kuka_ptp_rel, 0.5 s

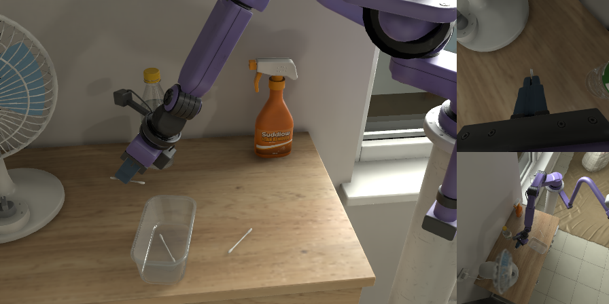R joints 7 -61 57 93 -93 19 -59, 498 365 62, 55 21 -81, 36 -93 0, 1. Camera -112 820 624, 51 -64 -57, -78 -62 0

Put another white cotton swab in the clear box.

PTP_REL {A1 4.54, A2 -3.30, A3 -4.85, A4 3.24, A5 -10.08, A6 -11.40, A7 -7.79}
GRIP(0.0)
